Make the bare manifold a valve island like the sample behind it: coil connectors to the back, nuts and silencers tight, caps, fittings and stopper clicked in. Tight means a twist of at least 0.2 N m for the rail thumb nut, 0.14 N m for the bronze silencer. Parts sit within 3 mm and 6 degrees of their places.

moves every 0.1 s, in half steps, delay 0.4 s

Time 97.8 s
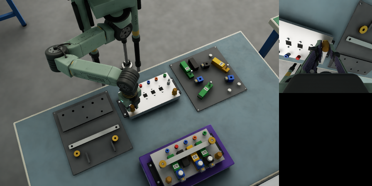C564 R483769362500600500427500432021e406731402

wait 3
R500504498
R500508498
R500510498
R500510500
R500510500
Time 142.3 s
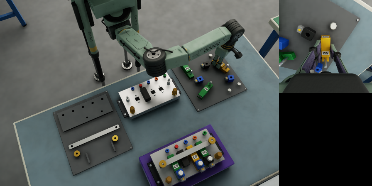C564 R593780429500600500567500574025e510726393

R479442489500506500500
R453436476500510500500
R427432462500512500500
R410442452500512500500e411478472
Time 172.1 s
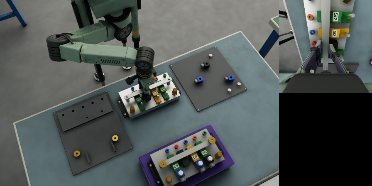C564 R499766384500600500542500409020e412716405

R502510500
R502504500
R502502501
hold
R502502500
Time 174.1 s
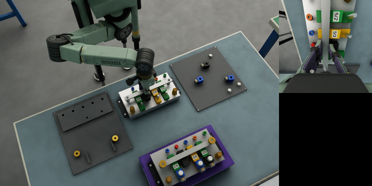C564 R499768384500600500542500409020e411716405

hold
hold
R500490500
R500478500
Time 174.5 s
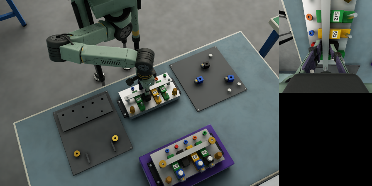C564 R499768384500600500542500409026e411716405

R500464500
R497456497500498500512
R483460481500480500500e498506499
R462472464500458502500e486530493
R438486439500436500500e473554492
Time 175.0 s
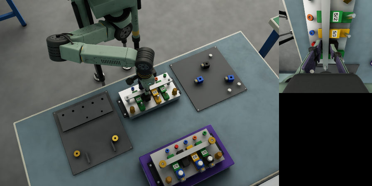C564 R499765384500600500542500409027e412715405

R417494421500418500500e468568493
R409498415500412500500e471570492
R409500411498410500500e476546502
R409502411499410502500e480520511
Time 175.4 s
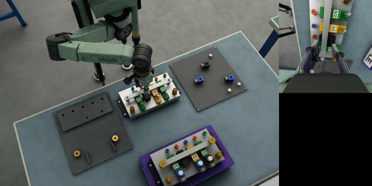C564 R493758378500600500561500421039e409720405

R409502413499410502500e484496518
R411502414498410500500e490498511
R411504414498412500500e496494507
R409512411498410500500e500496502
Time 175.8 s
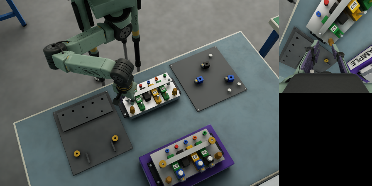C564 R475757360501600501596499473039e403730405

R407516411496408501500
R409524411498408500500e513500487
R411534412498408500500e518500481
R416546417496408501500e520500481
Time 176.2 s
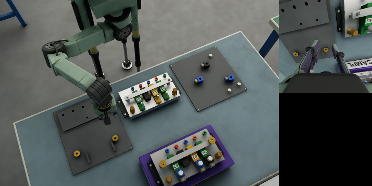C564 R453758339501600501589499546039e402730406

R422560424496410501500e520512479
R441562442497424503500
R464560463497442503500
R486542483496466501500
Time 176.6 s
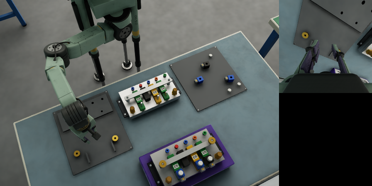C564 R436764323501600502547498588039e406731402

R495522495
R500508498
hold
hold
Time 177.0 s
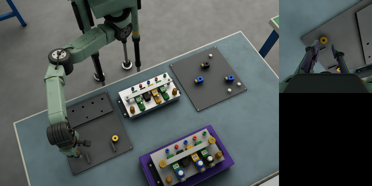C564 R425777313500600501497499600039e408736399

hold
R500510500
R500520500
R500524500500498500500
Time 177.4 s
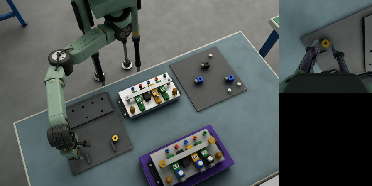C564 R425778312500600500496500600039e408736399

R500520500
R500514500
hold
R500502500
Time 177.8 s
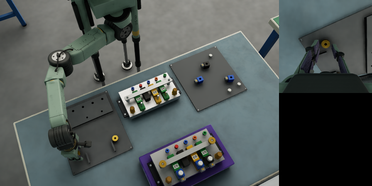C564 R425782312500600500496500600039e407738399

R500500500500500500461
hold
hold
hold
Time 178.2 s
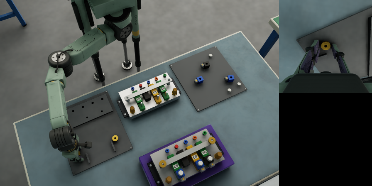C564 R425783312500600500495500600039e406739399

hold
hold
hold
hold
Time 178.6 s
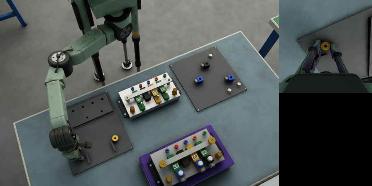C564 R425783312500600500495500600027e406739399

R500486500
R502472501500498500500
R508454508500480500500
R515444519500458502500
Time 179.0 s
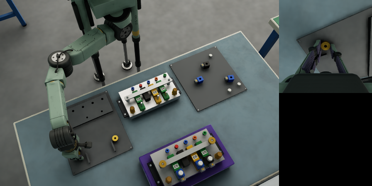C564 R425783312500600500495500600027e406739399

R533432541500438502500
R552430563500422500500e480448538
R566440579502412500500
R573452587504410499500
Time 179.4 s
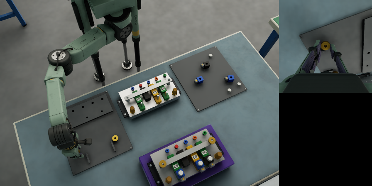C564 R426775314500600500480500598027e407735400

R577464590504410499500
R576470593504410499500e480490527
R576478595504412499500e485476530
R579484596502410500500e490480525
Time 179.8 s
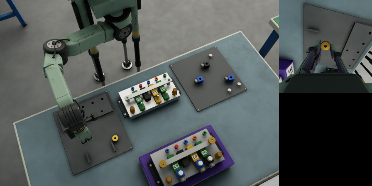C564 R440762330499600499427500569027e402727408

R580490594504410499500e494498510
R580494594503410497500
R578498592504412499500
R573504589502418500500
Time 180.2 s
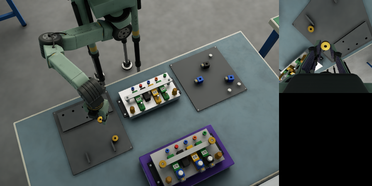C564 R458757352499600499400499501027e399723414

R558514570502434500500e507510486
R540520546504452499500e504488501
R520518522504474499500e499488506
R506512507
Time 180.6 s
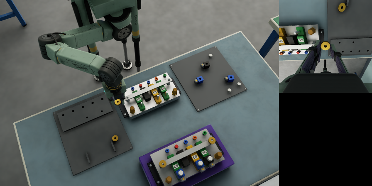C564 R472756369499600499414499449027e399726412

hold
hold
hold
hold
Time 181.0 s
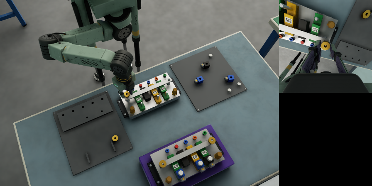C564 R477760375499600500428499431027e399724412

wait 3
R502504501500500498500
R502508501
R500510500
R500510498
R500514500
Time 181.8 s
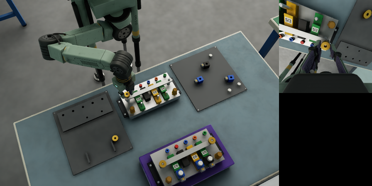C564 R477760375500600500428500431027e399725412

R500516500
R500512500
hold
hold
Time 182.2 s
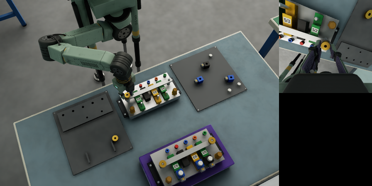C564 R477764375500600500428500431027e399726412

R502502501500548500500
R505502503500596500500e501450529
R507502502500616500500
R507502502500618500500e504468516
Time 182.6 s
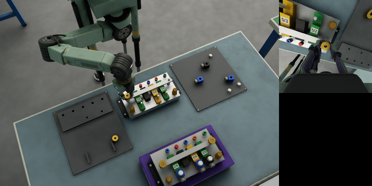C564 R477764375500600500428500431027e398727412

R506502501500618498500e502496500
R506502499500616498500e503502495
R506502499500618500500e503498497
R505502497500616500500e502504493
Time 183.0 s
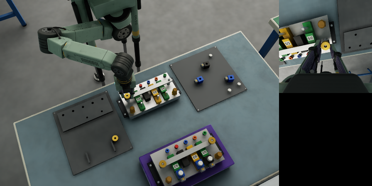C564 R479764376500600500401500512027e399718417

R505502497500618498500e502506493
R503502495500616498500e501500498
R503502495500620498500e501504496
R501502496500618498500e501510494
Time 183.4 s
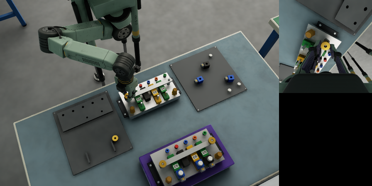C564 R480764375500600500436500577027e400718416

R499502496500618498500e500498502
R499502496500620500500e500498502
R497502497502620500500e500502500
R495502497502618500500e498502500
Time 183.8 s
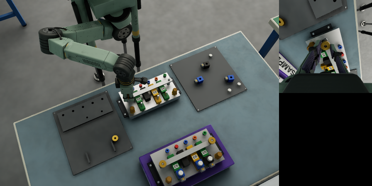C564 R480764374500600499527500596027e401718415

R496502499500616500500e496504501
R496502499500616500500e497500503
R494502501500618498500e496498507
R495502503500618498500e495506503
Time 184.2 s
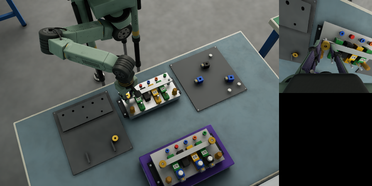C564 R479764373500600500591500541027e401718415

R497502503502618500500e496506501
R497502505501616498500e497504503
R497500505500614498500e495506503
R498500507502616500500e496508499
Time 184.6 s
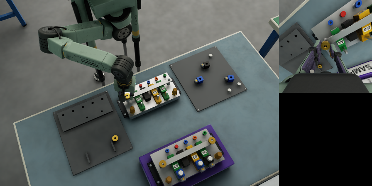C564 R478764373500600499590500456027e400718416

R499500506501616498500e498496507
R501500506500608498500e498490511
R501500504500570500500
R502500501500528500500
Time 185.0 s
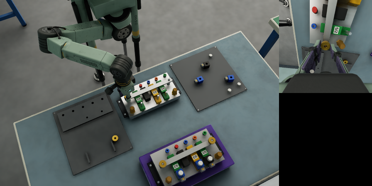C564 R477764373500600500536500407027e399719417

hold
hold
R502500500500498500510
R502500500500498500507
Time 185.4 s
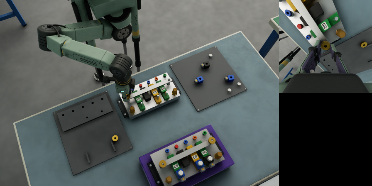C564 R477765374500600499485499401027e399716419

hold
hold
R500500500500492500500
R506500499500450500500
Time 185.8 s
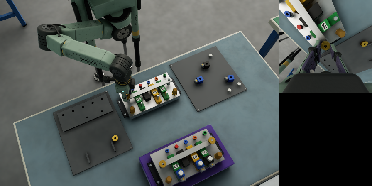C564 R477765374500600499485500401031e399716418

R510500500500406500500e501550463
R508500498500384500500e502560458
R504500499500380500500e505532476
R502500500500380500500e501506496
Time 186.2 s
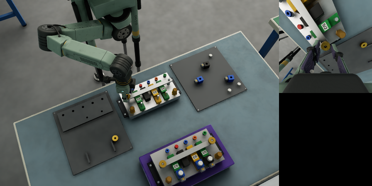C564 R478764374500600500500500400034e399718417

R500500502500380500500e501502498
R500500502498378500500e500500500
R500500500498376500500e498502500
R498500500500376500500e500500500
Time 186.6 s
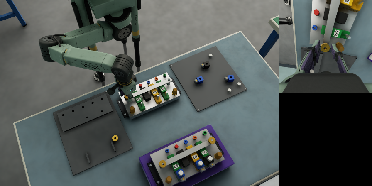C564 R479764374501600500576500435034e399726412

R500500500500380500500e501494504
R500500502500378500500e500504498
R500500502500380500500e498506499
R500500500498378500500e500496502
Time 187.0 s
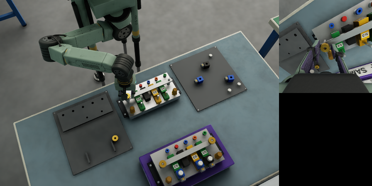C564 R479764374501600500598500519034e399726411

R498502500498378500500e499496504
R498500500500378500500e500500500
R498500500500378500500e501504498
R500500500500380500500e501504498
